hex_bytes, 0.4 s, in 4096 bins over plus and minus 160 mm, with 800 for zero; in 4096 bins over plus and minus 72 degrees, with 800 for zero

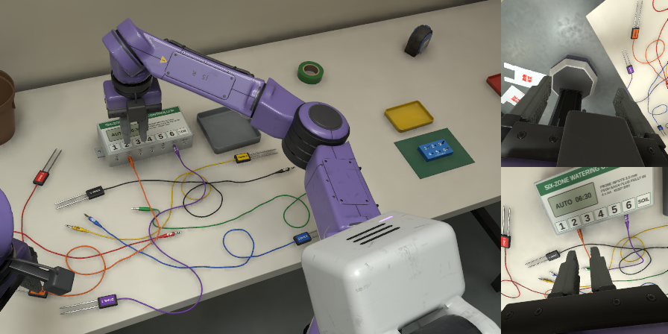R -118 891 795, 0 100 -1, 96 0 29, 20. L -223 759 352, 0 100 0, 36 0 93, 94. Camera 1007, 9 77 63, 99 -12 0

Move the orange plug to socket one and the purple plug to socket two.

8137ED8317FB8007CBCA2802803802800800800000
